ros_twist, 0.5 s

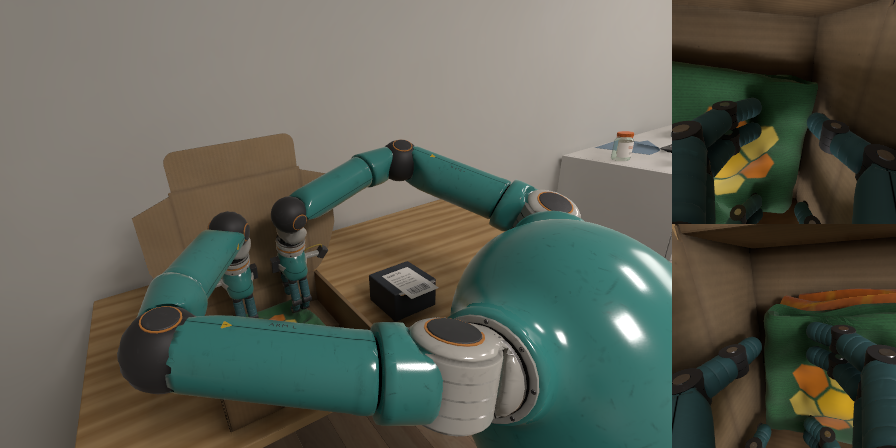R 545 56 868, 24 -11 -97, -88 40 -26, 37, tips 0 -28 145, 12 26 146, -12 27 147. L 595 163 867, 24 -11 -97, 87 -41 26, 38, tips 0 28 146, 12 -26 146, -12 -27 147. Base. Camera -27 561 1362, 59 -71 -39, -79 -61 -9

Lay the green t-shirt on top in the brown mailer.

right_twist: {linear: {x: 0.000, y: 0.000, z: 0.004}, angular: {x: 0.00, y: 0.00, z: 0.00}}
right_gripper: {position: 0.037}
right_thumb: {thumb_x: 0.000, thumb_y: 0.000, thumb_z: 0.000}
right_index: {index_x: 0.000, index_y: 0.000, index_z: 0.000}
right_middle: {middle_x: 0.000, middle_y: 0.000, middle_z: 0.000}
left_twist: {linear: {x: 0.000, y: 0.000, z: 0.005}, angular: {x: 0.00, y: 0.00, z: 0.00}}
left_gripper: {position: 0.037}
left_thumb: {thumb_x: 0.000, thumb_y: -0.002, thumb_z: -0.002}
left_index: {index_x: 0.000, index_y: 0.000, index_z: 0.000}
left_middle: {middle_x: 0.000, middle_y: 0.000, middle_z: 0.000}
cmd_vel: {linear: {x: 0.000, y: 0.000}, angular: {z: 0.000}}
